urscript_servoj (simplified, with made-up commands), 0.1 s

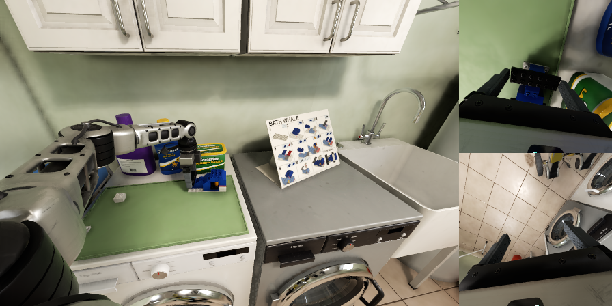R joints -10 106 31 135 -65 92 -129, 279 -292 1087, 0 0 -100, 0 100 0, 110. L joints 87 64 -99 62 95 -79 -55, 479 514 916, 0 0 -100, 80 61 0, 101. Torso joints 435. Base. Head 36 29. Camera 114 53 1335, 71 52 -48, 59 -81 0
right: servoj([-0.1824, 1.8579, 0.5342, 2.3532, -1.1307, 1.6038, -2.2470])
right: rq_move(0)
left: servoj([1.5228, 1.1218, -1.7361, 1.0844, 1.6499, -1.3749, -0.9628])
left: rq_move(22)
set_torso([0.435])
set_base([0.000, 0.000, 0.0000])
set_head([0.6284, 0.4988])

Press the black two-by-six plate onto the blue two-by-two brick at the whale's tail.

left: servoj([1.5223, 1.1223, -1.7359, 1.0845, 1.6506, -1.3739, -0.9635])
left: rq_move(1)
set_base([0.000, 0.000, 0.0002])
set_head([0.6272, 0.4989])
